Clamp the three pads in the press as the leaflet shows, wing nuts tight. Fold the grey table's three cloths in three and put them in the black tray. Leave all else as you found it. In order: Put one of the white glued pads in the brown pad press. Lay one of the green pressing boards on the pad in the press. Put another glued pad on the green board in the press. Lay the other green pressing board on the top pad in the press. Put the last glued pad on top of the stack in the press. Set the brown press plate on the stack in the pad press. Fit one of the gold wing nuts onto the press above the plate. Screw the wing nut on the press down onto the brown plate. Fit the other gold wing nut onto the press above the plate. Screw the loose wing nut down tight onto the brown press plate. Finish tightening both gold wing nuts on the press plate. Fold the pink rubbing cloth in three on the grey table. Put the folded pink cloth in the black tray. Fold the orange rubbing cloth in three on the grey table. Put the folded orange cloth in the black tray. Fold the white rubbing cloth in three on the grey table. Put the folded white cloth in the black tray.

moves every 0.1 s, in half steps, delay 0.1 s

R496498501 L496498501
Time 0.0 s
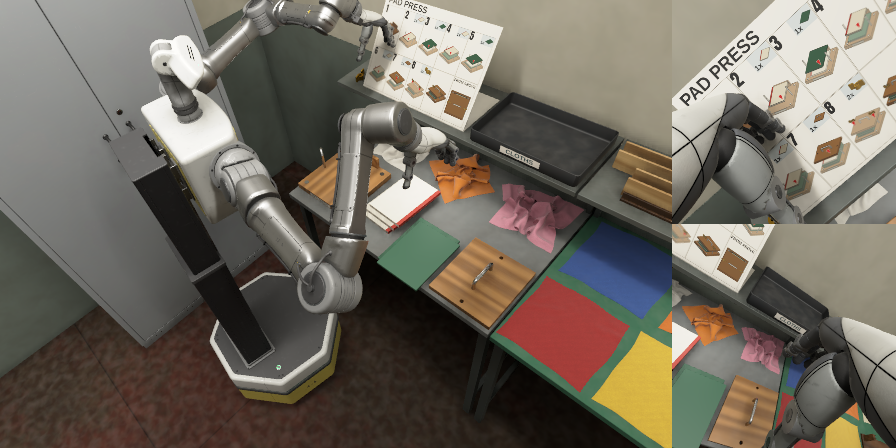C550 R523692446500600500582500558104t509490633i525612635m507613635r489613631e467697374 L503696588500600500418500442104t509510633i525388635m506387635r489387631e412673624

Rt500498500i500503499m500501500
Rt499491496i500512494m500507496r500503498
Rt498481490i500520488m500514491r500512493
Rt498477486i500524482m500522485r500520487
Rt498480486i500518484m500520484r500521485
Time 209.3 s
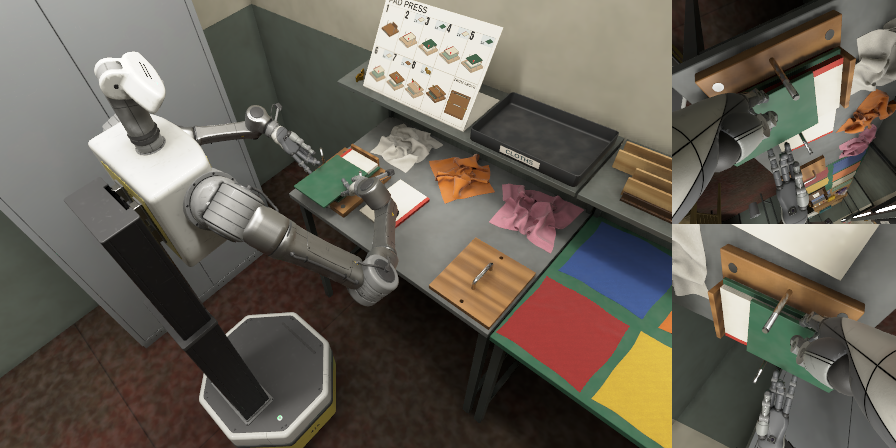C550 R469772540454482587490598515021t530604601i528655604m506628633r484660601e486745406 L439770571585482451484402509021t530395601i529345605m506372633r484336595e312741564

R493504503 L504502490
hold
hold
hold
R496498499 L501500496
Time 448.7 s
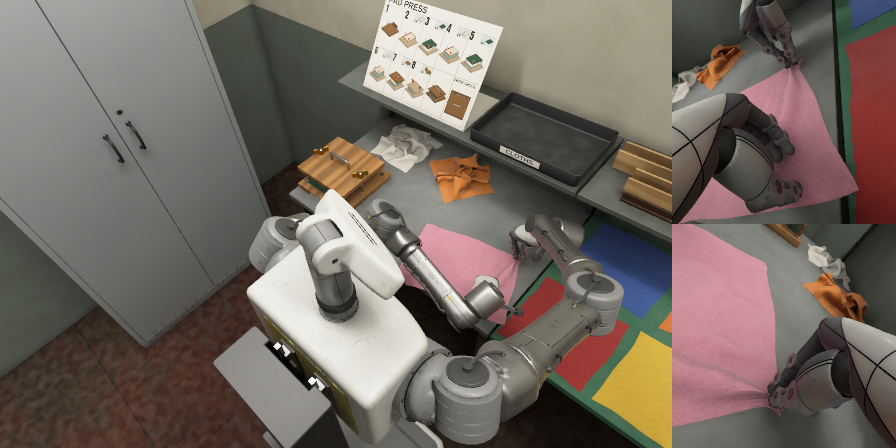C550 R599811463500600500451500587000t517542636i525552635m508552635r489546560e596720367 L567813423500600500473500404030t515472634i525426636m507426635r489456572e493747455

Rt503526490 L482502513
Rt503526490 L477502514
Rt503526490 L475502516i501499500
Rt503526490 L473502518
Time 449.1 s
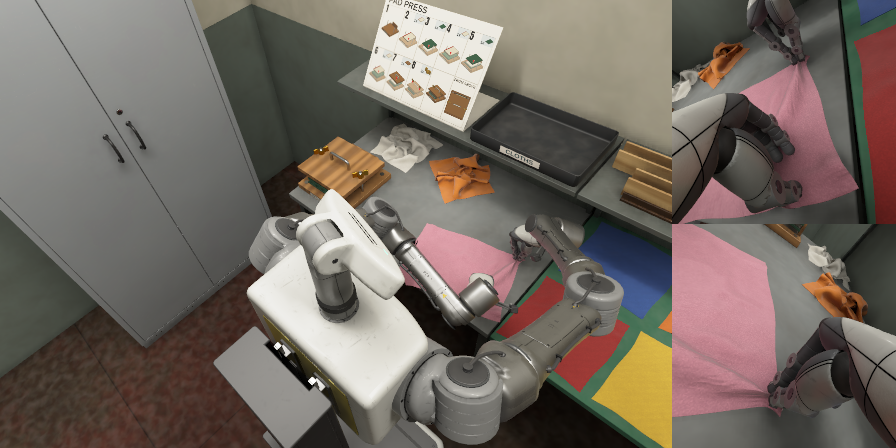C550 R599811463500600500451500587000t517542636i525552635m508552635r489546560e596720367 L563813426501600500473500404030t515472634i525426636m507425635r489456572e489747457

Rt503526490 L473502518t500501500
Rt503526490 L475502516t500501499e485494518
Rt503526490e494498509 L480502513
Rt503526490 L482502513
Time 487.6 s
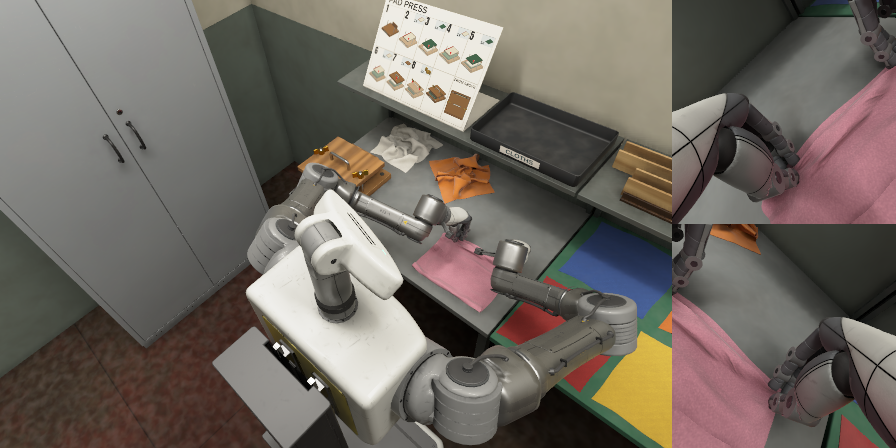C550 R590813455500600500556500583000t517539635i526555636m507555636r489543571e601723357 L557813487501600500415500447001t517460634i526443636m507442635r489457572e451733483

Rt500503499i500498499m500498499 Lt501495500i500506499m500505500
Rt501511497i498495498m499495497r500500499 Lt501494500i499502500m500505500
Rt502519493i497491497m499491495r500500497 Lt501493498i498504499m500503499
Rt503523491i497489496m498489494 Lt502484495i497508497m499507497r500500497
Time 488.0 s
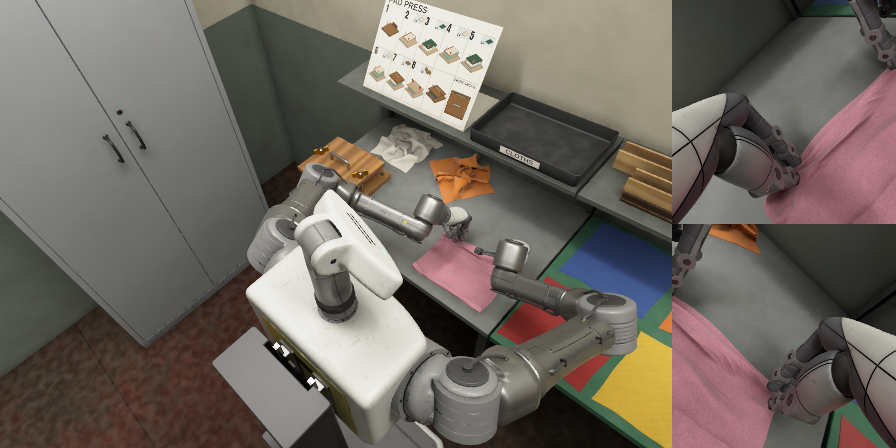C550 R590813455500600500556500583000t517540635i526554635m507554636r489543571e601723357 L557813487501600500415500447000t517460636i526445636m507446636r489457572e451733483

Rt503523492r500500497 Lt503476491i496512495m499511494
R501504496t502522492r500500497 Lt503475491i496513495r500500497
R501500496t502522492m501492496r500500497 L496502497t503475490m498511494r500500497
R501494496t502522492r500500497 L496494497t503476491r500500497
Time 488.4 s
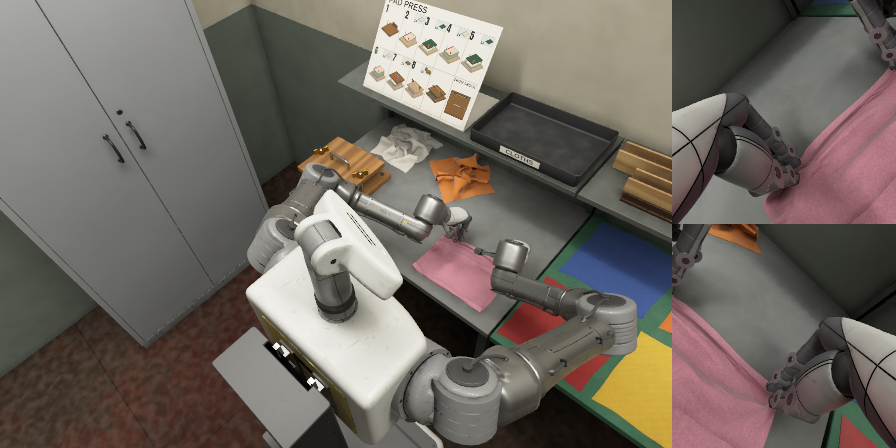C550 R590813455500600500556500583000t517541635i527552635m504550634r489543566e601723357 L557813487500600500415500447000t517459635i525446636m509446636r489457568e451733483

R499484494t502521492r500501497 L494486497t503475490r500500497
R495474493t502522492r500501497 L493476495t503475490r500500497e499482508
R491468490t502522492r500501497 L491470490t503475491r500499497
R488468488t502522492r500501498 L490466488t503476491r500499497
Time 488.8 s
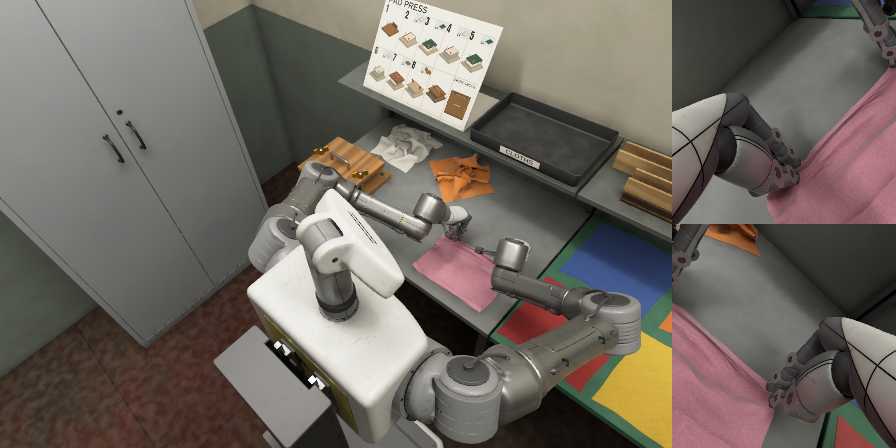C550 R590810454500600500556500583000t517541635i527552635m505551635r489544563e603720356 L556810487500600500415500447000t517459635i526446636m507448635r489457564e450730484

R488470486t502522492i496490496 L488468488t503476491
R490470488t502522491m500491495r500502499 L488470488t503476491r500499498
R492472488t502522491 L490474488t503476491
R491476490t502522492e506480501 L491476490t503476491r500499499
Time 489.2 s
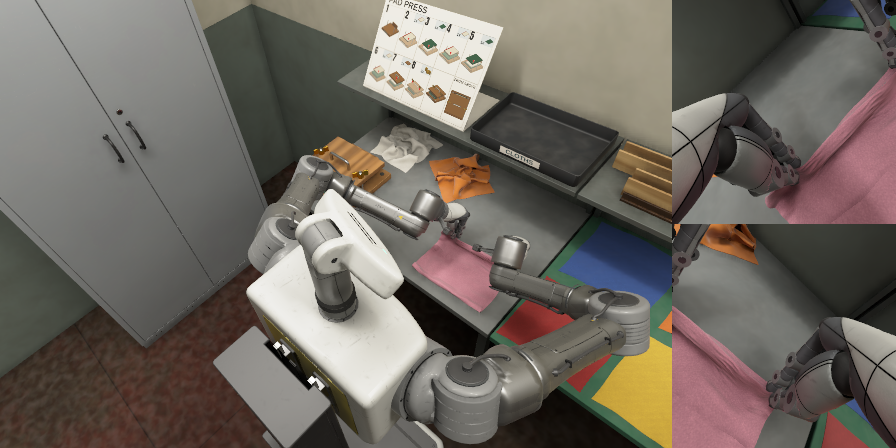C550 R588804452500600500556500583000t517542635i527552635m504550634r489546561e605717354 L554804484500600500415500447000t517459635i526446636m507448635r489455561e447727486

R493484491t502522492 L493484493t503476491r500498499
Rt502522491m503493496 L497492495t503476491
Rt502522491 Lt503476491
Rt502522492 Lt503476491
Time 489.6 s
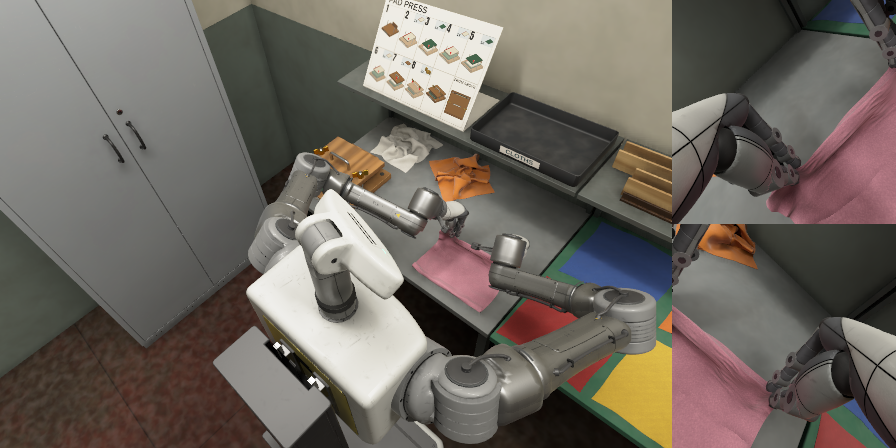C550 R586801451500600500556500583000t517542635i527552635m506550635r489547560e606715354 L553802483500600500415500447000t517459635i526446636m507448635r489453560e447726486

R500498498t502522491m498491495 Lt503476491
R499496496t502522491 L497496495t503476491
R491492490t503523491 L491492490t503476491
R485488483t503523491 L487488484t503476491
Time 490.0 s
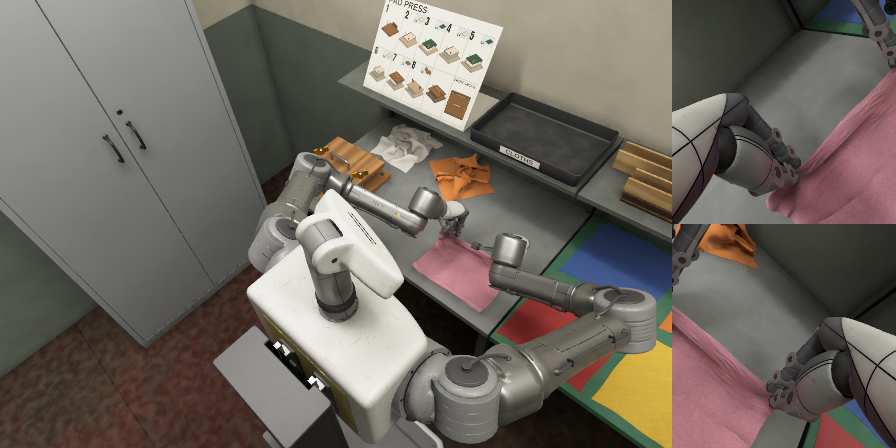C550 R586801451500600500556500583000t517542635i527552635m508550635r489547560e606714354 L553801483500600500415500447000t517459635i526446636m507448635r489453560e446726486

R480486476t503523491 L481486479t503476491
R478484472t503523491 L476484474t503476491
R475486467t503523491 L473484469t503476491e485492504
R471490465t503523491 L471488467t503476491e486494502
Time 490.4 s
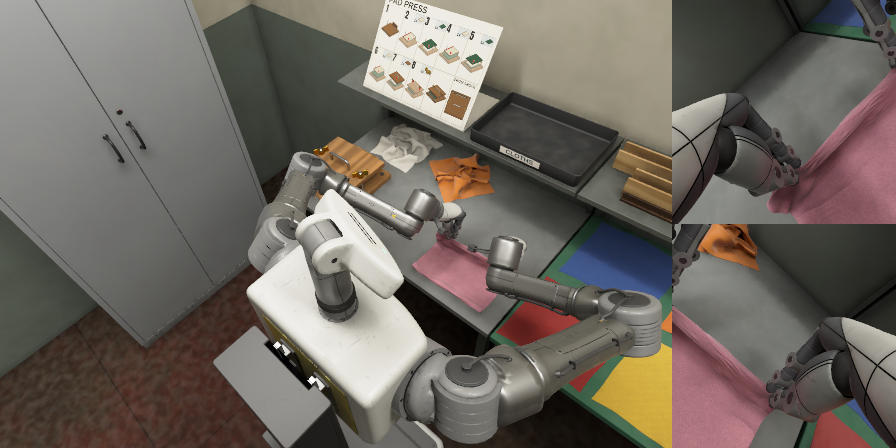C550 R583799447500600500556500583000t517542635i527552635m508551635r489547560e607714352 L549799480500600500415500447000t517459635i526446636m507448635r489453560e443725487

R469498464t503523491 L471498467t503476491e486502500
R469506464t503523491 L471508465t503476491e485512495
R471516465t503523491 L471516467t503476491e485518493
R473520469t503523491 L473520469t503476491e487520492
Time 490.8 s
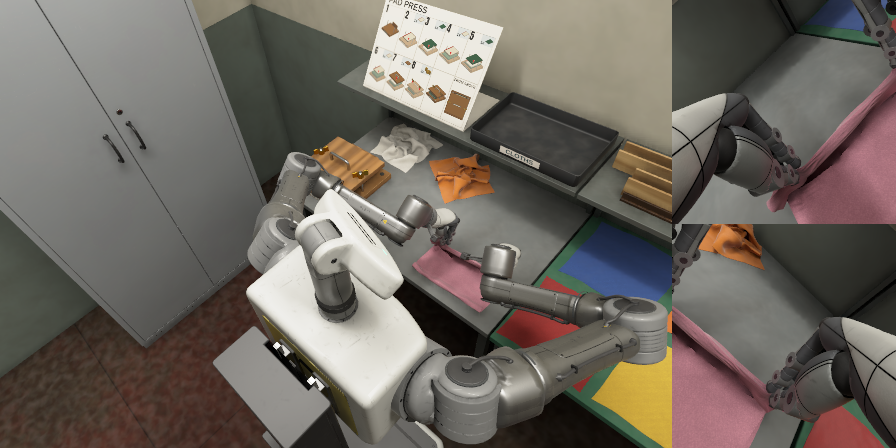C550 R576799439500600500556500583000t517542635i527552635m508551635r489547560e608716348 L543799472500600500415500447000t517459635i526446636m507448635r489453560e438726486

R474526471t503523491 L474526471t503476491e489520492
R478528474t503523491 L480526474t503476491
R482526477t503523491 L483526479t503476491
R485524479t503523491e494518497 L485524481t503476491
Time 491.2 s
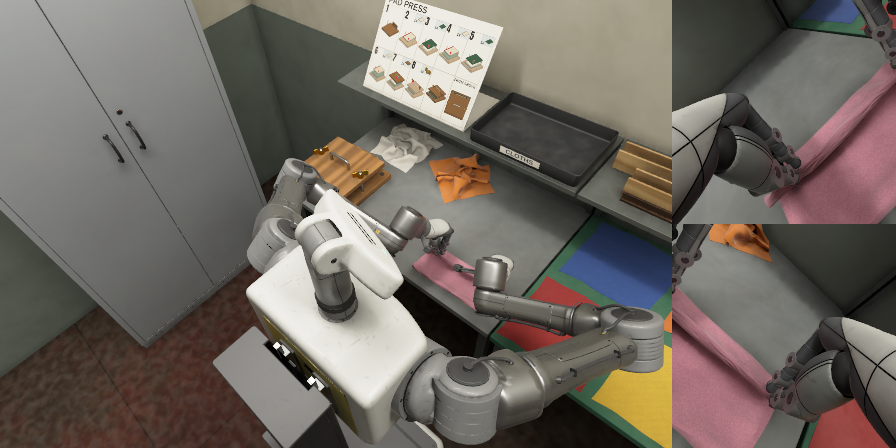C550 R571804434500600500556500583000t517542635i527552635m508551635r489547560e607721346 L538804467500600500415500447000t517459635i526446636m507448635r489453560e436731484

R487522484t503523491e496512499 L487522484t503476491
R488518486t503523491 L488518486t503476491
R490516488t503523491 L491514490t503476491
R493512491t503523491 L493510493t503476491
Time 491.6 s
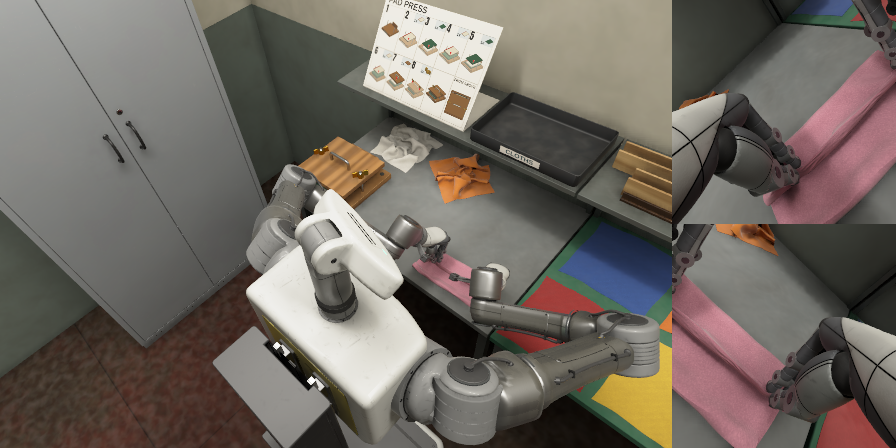C550 R569808431500600500556500583000t517542635i527552635m508551635r489547560e606724346 L536809464500600500415500447000t517459635i526446636m507448635r489453560e434734483

Rt503523491 L497506495t503476491
Rt503523491 Lt503476491
Rt503523491 Lt503476491
Rt503523491 Lt503476491
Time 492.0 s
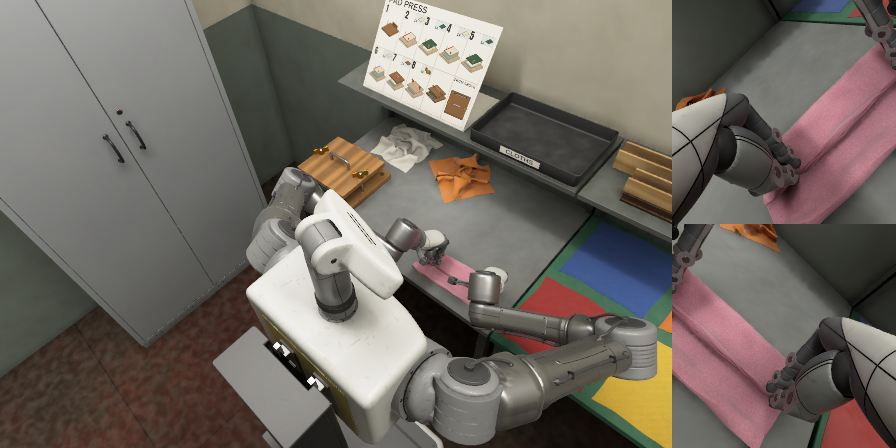C550 R568810430500600500556500583000t517542635i527552635m508551635r489547560e606725345 L535810463500600500415500447000t517459635i526446636m507448635r489453560e434735482

Rt503523491 Lt503476491
Rt503523491 Lt503476491
R500494498t503523491 L502494502t503476491
R504486503t503523491 L509486508t503476491
R507478505t503523491 L516478515t503476491
R509474508t503523491 L519472519t503476491
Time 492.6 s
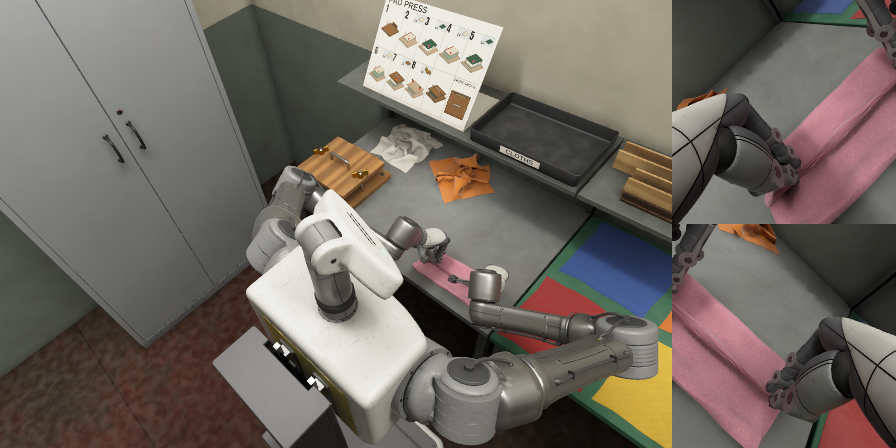C550 R569808431500600500556500583000t517542635i527552635m508551635r489547560e607723346 L537808465500600500415500447000t517459635i526446636m507448635r489453560e435733483

R511474510t503523491 L523470522t503476491
R514472514t503523491 L526470527t503476491
R515474517t503523491 L528476529t503476491e525476510
R515478517t503523491 L528484529t503476491e527480509
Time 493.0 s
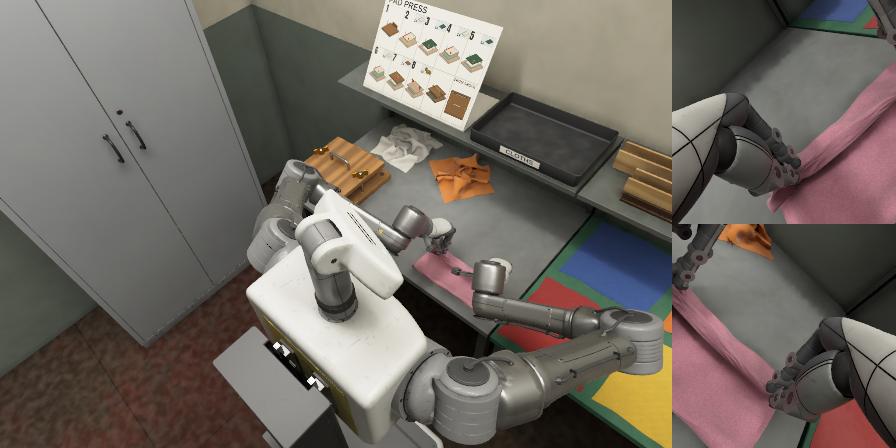C550 R572802434500600500556500583000t517542635i527552635m508551635r489547560e608719347 L542803471500600500415500447000t517459635i526446636m507448635r489453560e439729485

R514484514t503523491 L526492527t503476491
R512486512t503523491e500484512 L523496522t503476491
R511486510t503523491 L519494519t503476491
R509488510t503523491 L516496515t503476491
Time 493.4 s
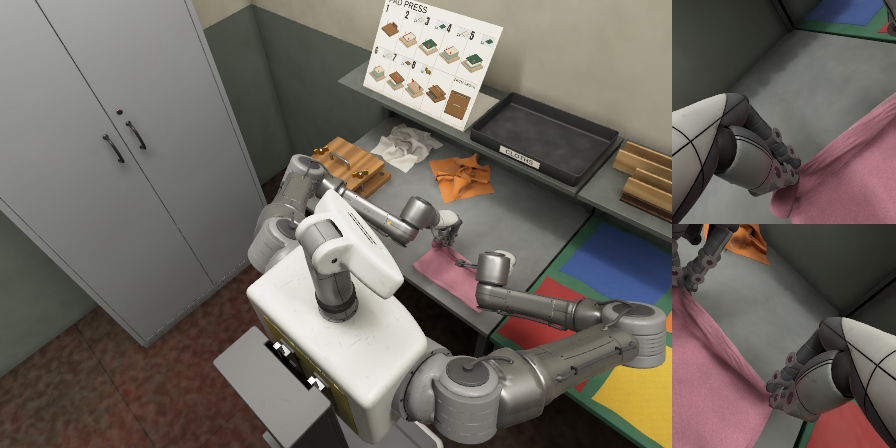C550 R574800437500600500556500583000t517542635i527552635m508551635r489547560e608716348 L547802476500600500415500447000t517459635i526446636m507448635r489453560e443727486

R504494503t502523491 L505498505t503476491
R495502491t502523491 L493498493t503476491
R489510482t503523491 L483498483t503476491
R485514479t503523491 L478500476t503476491
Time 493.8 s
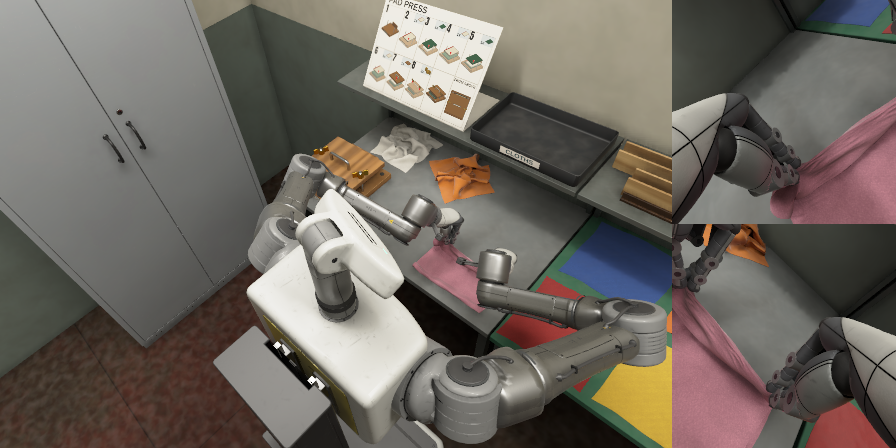C550 R574800437500600500556500583000t517542635i527552635m508551635r489547560e608717348 L547801476500600500415500447000t517459635i526446636m507448635r489453560e442727486

R483518479t502523491 L474506473t503476491
R484522477t503523491 L474512473t503476491
R485522479t503523491 L478520476t503476491
R487522482t503523491e496514497 L481522479t503476491
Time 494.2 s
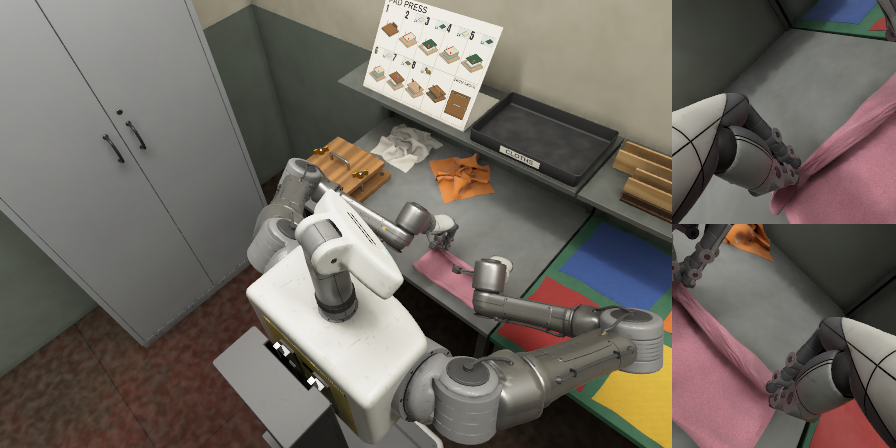C550 R571804433500600500556500583000t517542635i527552635m508551635r489547560e607721346 L542804471500600500415500447000t517459635i526446636m507448635r489453560e438730485

R488518486t503523491 L485522481t503476491
R492516488t503523491 L486518486t503476491e499510496
R492516488t503523491 L490516488t503476491e499508496
R494514489t503523491 L492512488t503476491e499508496
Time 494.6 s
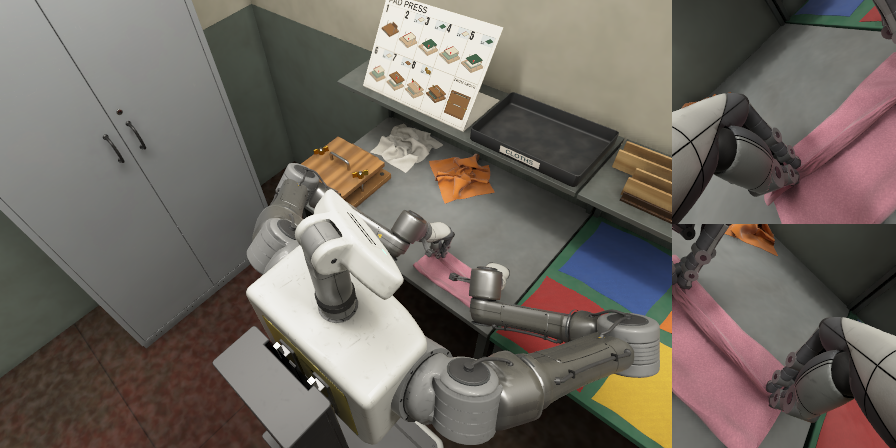C550 R569808431500600500556500583000t517542635i527552635m508551635r489547560e607723346 L539808468500600500415500447000t517459635i526446636m507448635r489453560e437733483

R495508491t503523491 L493508491t503476491e501506496
Rt503523491 Lt503476491
Rt503523491 Lt503476491
Rt503523491 Lt503476491
Rt503523491 Lt503476491
Rt502519493i497493497m498495497 Lt502480492i498509496m499506496r500501501
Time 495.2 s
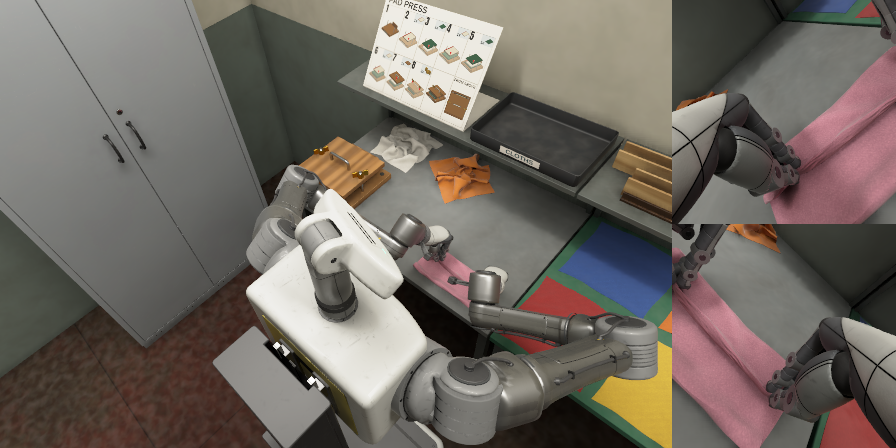C550 R568810430500600500556500583000t517542635i527552635m508551635r489547560e606724345 L539810467500600500415500447000t517459635i526446636m507448635r489453560e437734483

Rt500503498i500509502m500509500r500498504 Lt500495497i501493502m500492500r500502505
Rt497486500i501521502m500521501r500497507 Lt497514499i501481501m501477501r500503509
Rt497479500i501524501m500524501r500498506 Lt497522500i501477500m501473501r500501507
Rt497479500i499521499m499519500r500499506 Lt496522500i500480498m500481500r500501506
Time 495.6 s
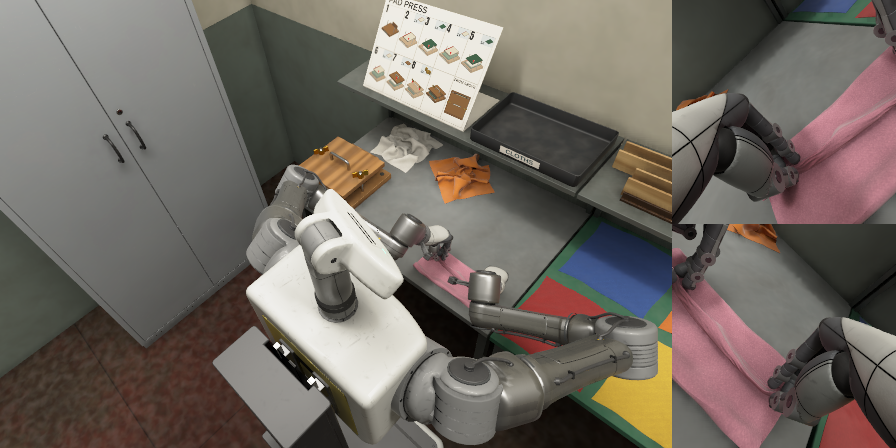C550 R568810430500600500556500583022t515531635i527569637m508569635r489544567e606724345 L539810467500600500415500447023t515469634i527431637m507428636r489456568e437733483

Rt498489499i499513498m499512499r500500505 Lt498511500i499489499m500491500
Ri499505499m500506500
Li499499500m500499500
hold
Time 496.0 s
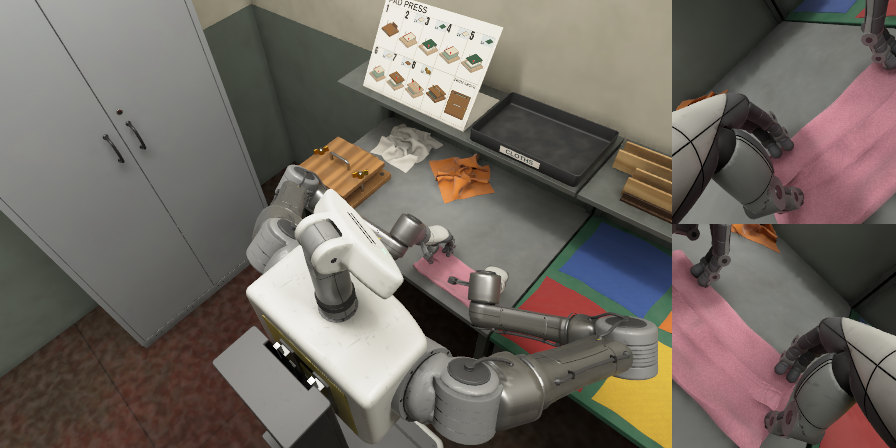C550 R568810430500600500556500583044t514520634i526580636m507581635r489544571e606724345 L539810467500600500415500447044t514480634i526420636m507419635r489456571e437733483

hold
R498498498t500501501
R498496498 L498496498
R497494495t500501500 L497494495
R497492495 L497492495
R495490495 L497490495
R497488495 L495488495
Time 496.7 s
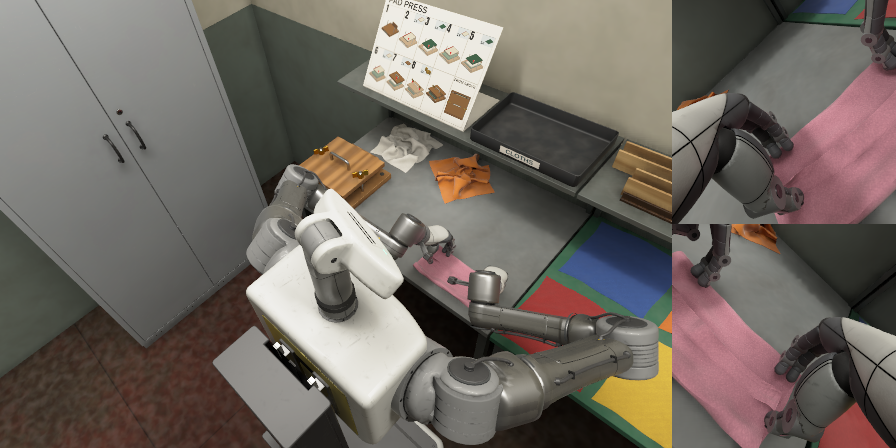C550 R568809430500600500556500583043t514521634i526580636m507581635r489544571e607724345 L538809466500600500415500447044t514480634i526420636m507419635r489456571e436733483

R497486495 L495486495
R497484493500498500500 L495482495500502500500
R495482493500496500500 L493480495500504500500
R495482493500494500500 L493482495500506500500
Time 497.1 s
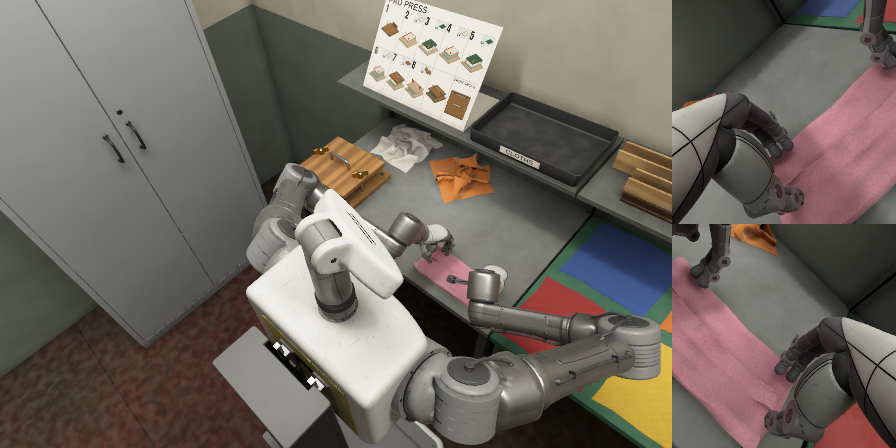C550 R567806429500600500555500584043t514521634i526580636m507581635r489544571e607722344 L537806466500600500415500448044t514480634i526420636m507419635r489456571e435731484

R497482495500494500500 L493484495500506500500
R497484495 L492484497500506500500
R496488497500496500500 L494488497
R498494498
